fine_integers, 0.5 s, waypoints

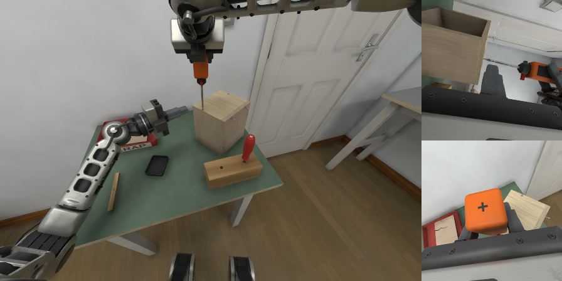R 572 55 352, 77 5 -63, 7 -100 0, 42. L 525 116 205, 62 -79 0, 0 0 100, 0. Base. Head 3 46. Camera 119 4 476, 70 3 -71, 5 -100 0
57160,5497,35229,-28092,-934,-13320,4179,52465,11614,20501,15104,5221,5157,0,0,0,0,490,7983

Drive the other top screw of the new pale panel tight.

57185,5436,33140,-28517,-931,-12683,3180,52614,11638,20423,15109,5236,5142,0,1,0,0,485,7980
